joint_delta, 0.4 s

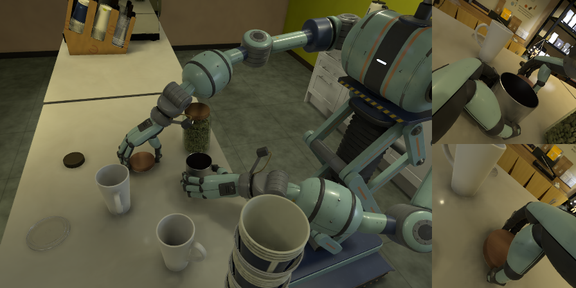R joints 86 6 -107 34 -101 41 -144, 803 -94 18, 7 1 -100, 99 7 7, 70, tips 15 4 124, 21 88 125, 4 89 125, -12 85 122. L joints 39 25 -44 88 45 -29 73, 669 18 41, 18 -90 -41, -98 -19 -1, 64, tips 16 -7 124, 21 -85 125, 4 -87 125, -12 -84 122. Torso joints 348. Camera 857 523 585, -32 -70 -63, -93 37 7

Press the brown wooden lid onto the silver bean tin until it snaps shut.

R523518496543492509522481t503546491i499474497m500486498r500500500 L500500499499501500500485t499486500i500508500m500505499r500502500
